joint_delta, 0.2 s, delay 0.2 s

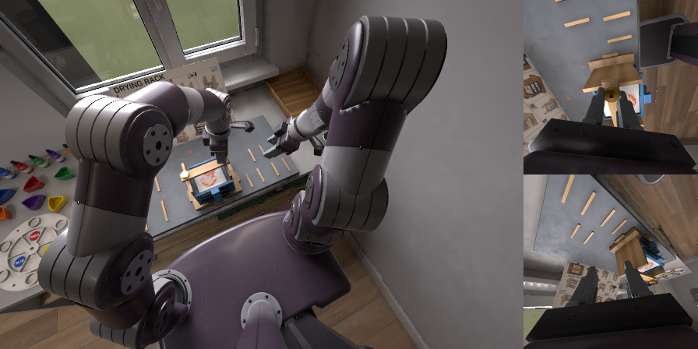R joints 33 -5 29 129 -119 -40 44, 341 -224 226, 37 43 -82, -76 64 0, 48. L joints -41 24 22 85 -8 51 114, 396 -68 201, 4 11 -99, -93 37 0, 24. Torso joints 705. Base. Camera 0 -29 781, 42 -20 -88, -43 -90 0

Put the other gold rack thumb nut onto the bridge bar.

L500505505500499489501491
